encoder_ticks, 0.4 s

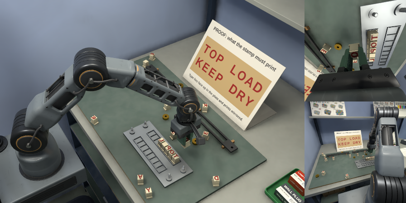R joints 24 38 88 0 54 63, 533 -208 97, 1 0 -100, -100 -5 -1, 19. Torso joints 504. Base. Camera -12 -851 1070, 39 62 -69, 84 -54 0
2319,2480,3047,2053,2658,2766,19,504,0,0,2048

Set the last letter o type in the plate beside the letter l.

2225,2353,3268,2053,2571,2889,0,504,0,0,2048
